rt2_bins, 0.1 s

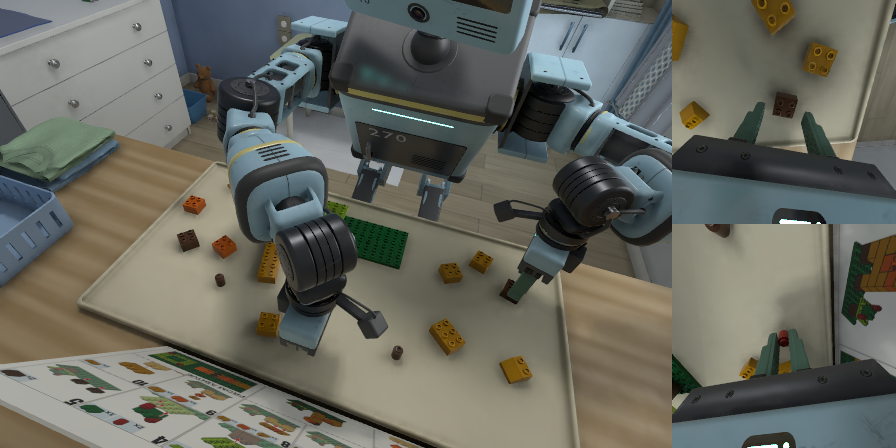R 652 -38 39, -1 -1 -100, 100 0 -1, 15. L 432 265 50, 0 -1 -100, -95 32 0, 52. Base. Camera 888 47 552, -67 -18 -72, -32 94 6

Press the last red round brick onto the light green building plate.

0 116 126 135 128 128 128 255 128 128 128 128 128 128 134 128 128 128
